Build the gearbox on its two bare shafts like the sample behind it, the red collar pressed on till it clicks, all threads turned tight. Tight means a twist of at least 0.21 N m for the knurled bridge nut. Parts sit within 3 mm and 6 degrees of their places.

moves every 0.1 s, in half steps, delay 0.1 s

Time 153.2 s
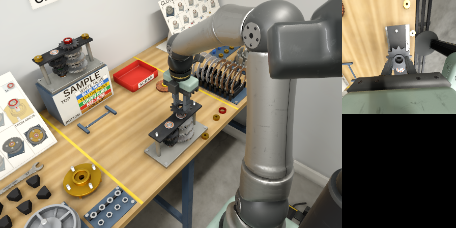C544 R504662431500600500575500433033e542557362

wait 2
R500506500
R500512500
R501516502
R501516502
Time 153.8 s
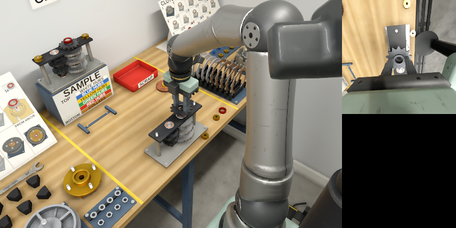C544 R504664431500600500575500433033e541558364

R500518500
R500522500
R500520500
R500516500500500500513
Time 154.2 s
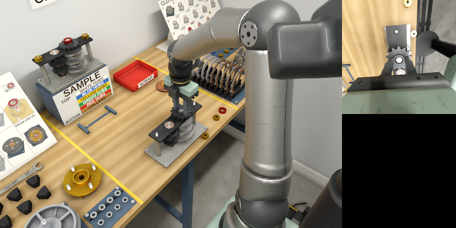C544 R504669431500600500575500433033e541559367

R500508500
R500502500
hold
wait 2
R504486505
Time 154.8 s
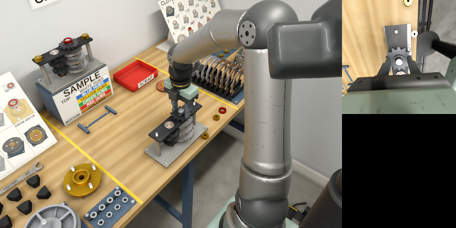C544 R504670431500600500575500433046e541559367

R512474513
R525472528500502500500
R540478542500504500503
R556498554500506500500
